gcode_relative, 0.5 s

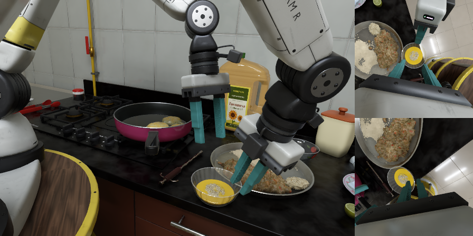R 581 -117 945, -8 31 -95, 24 -92 -32, 19. L 553 -12 1013, 7 -25 -97, -97 -25 0, 55. Camera 306 -454 1229, 32 89 -33, 94 -33 5

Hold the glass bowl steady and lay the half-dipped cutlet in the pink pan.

T1 G91 G1 X-2.6 Y11.9 Z-35.5 A0.0 B0.0 C0.0 S16.2
